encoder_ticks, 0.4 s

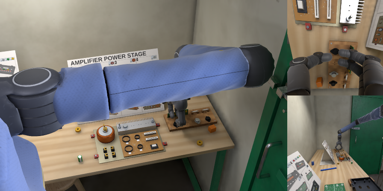R joints 82 92 -111 101 -58 -5 100, 472 -767 51, 6 1 -100, 100 -5 6, 15, tips 0 -20 159, 15 18 160, -15 19 160. Torso joints 830. Base. Camera -591 -313 1180, 73 -21 -65, -28 -96 -1
2978,3100,787,3197,1389,1986,3180,15,0,-20,159,15,18,160,-15,19,160,830,0,0,2048

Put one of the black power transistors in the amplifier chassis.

2970,3097,783,3196,1402,1980,3181,15,0,-19,159,15,18,160,-15,19,160,830,0,0,2048
